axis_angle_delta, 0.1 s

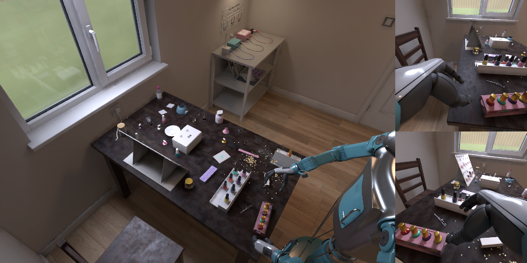R 456 -50 911, 13 59 -80, 99 -13 6, 75, tips 15 3 125, 21 93 126, 4 94 125. L 440 255 892, 16 -66 -74, -97 -23 0, 21, tips 15 -21 124, 15 -73 126, 7 -43 74. Base. Camera 522 787 2058, 31 -64 -71, -90 -44 0

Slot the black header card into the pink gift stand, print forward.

right position: 0.4 -3.2 0.4; rotation: -0.27 -0.13 0.95 10.0; gripper: 5.6; thumb: 0.0 1.3 0.0; index: 0.0 -0.9 -0.1; middle: 0.0 -1.2 0.0
left position: 0.0 0.0 0.0; gripper: 2.2; thumb: 0.0 0.0 0.0; index: 0.0 0.1 0.0; middle: 0.0 0.0 0.0
base: 0.0 0.0 0.0
